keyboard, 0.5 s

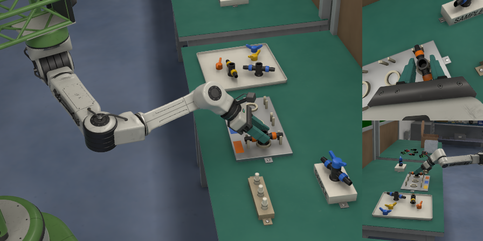R 180 1033 1288, 74 67 -8, -10 0 -99, 38. Base. Camera 1886, -5 60 80, 100 8 0

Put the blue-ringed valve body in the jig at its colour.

> d2 r57 w26 e1 z5
